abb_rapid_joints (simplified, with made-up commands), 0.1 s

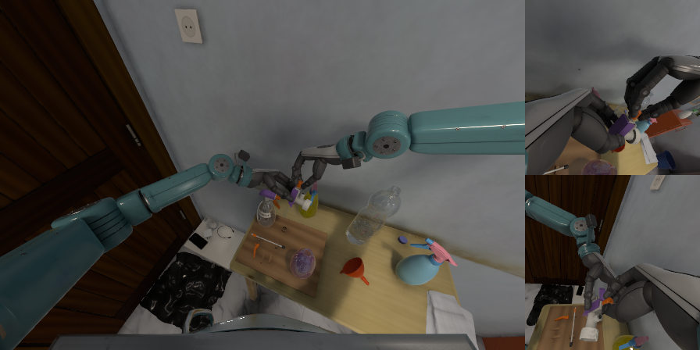R joints 115 48 -123 117 91 -29 38, 424 -109 382, -19 26 -95, 82 57 -1, 5, tips 15 38 124, 24 59 125, 5 57 124. L joints 56 22 -70 81 109 -44 37, 421 -88 333, -61 -75 -26, -78 51 36, 17, tips 13 -28 124, 22 -60 125, 4 -61 126. Torso joints 485. Base. Head 0 46. Camera 104 0 744, 70 0 -72, 0 -100 0
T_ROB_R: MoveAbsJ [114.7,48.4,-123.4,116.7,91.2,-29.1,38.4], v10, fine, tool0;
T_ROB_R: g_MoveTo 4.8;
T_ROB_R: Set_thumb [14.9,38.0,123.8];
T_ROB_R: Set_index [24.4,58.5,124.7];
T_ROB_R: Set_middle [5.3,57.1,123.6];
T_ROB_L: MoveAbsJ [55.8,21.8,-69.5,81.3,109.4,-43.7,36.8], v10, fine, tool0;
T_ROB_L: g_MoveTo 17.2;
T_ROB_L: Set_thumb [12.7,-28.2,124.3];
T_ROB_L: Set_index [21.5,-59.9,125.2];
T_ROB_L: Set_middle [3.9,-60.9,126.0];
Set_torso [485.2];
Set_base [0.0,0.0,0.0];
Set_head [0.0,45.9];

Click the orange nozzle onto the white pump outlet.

T_ROB_R: MoveAbsJ [114.2,47.2,-123.4,115.7,92.8,-30.1,37.0], v50, fine, tool0;
T_ROB_R: g_MoveTo 0.0;
T_ROB_R: Set_thumb [16.2,52.5,118.3];
T_ROB_R: Set_index [22.5,50.7,121.9];
T_ROB_R: Set_middle [6.1,52.5,122.0];
T_ROB_L: MoveAbsJ [56.0,21.8,-69.6,81.7,109.4,-43.6,37.2], v50, fine, tool0;
T_ROB_L: g_MoveTo 2.3;
T_ROB_L: Set_thumb [17.6,-50.0,117.4];
T_ROB_L: Set_index [20.5,-47.8,120.5];
T_ROB_L: Set_middle [4.6,-50.9,121.8];
Set_base [-0.1,-0.1,0.0];
